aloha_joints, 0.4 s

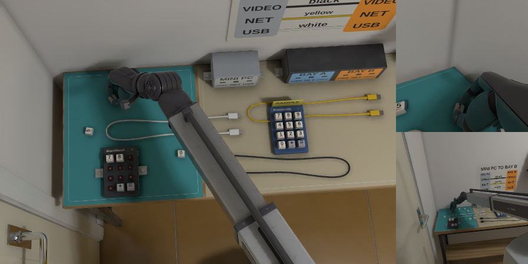R joints -11 77 269 34 -44 -13, 848 267 16, -12 42 -90, 97 26 0, 0, tips 15 36 121, 15 64 122, 6 33 77, -8 29 70, -16 30 60. Torso joints 653. Base. Camera 322 224 1340, 26 -10 -96, -34 -94 1
[-0.192, 1.352, 0.269, 0.596, -0.773, -0.221, 0.00, 0.015, 0.036, 0.121, 0.015, 0.064, 0.122, 0.006, 0.033, 0.077, -0.008, 0.029, 0.070, -0.016, 0.030, 0.060, 0.653, 0.000, 0.000, 0.000]

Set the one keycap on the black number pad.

[-0.219, 1.386, 0.232, 0.512, -0.753, -0.080, 0.00, 0.016, 0.045, 0.118, 0.017, 0.055, 0.120, 0.007, 0.032, 0.072, -0.008, 0.028, 0.065, -0.016, 0.030, 0.058, 0.653, 0.000, 0.000, 0.000]
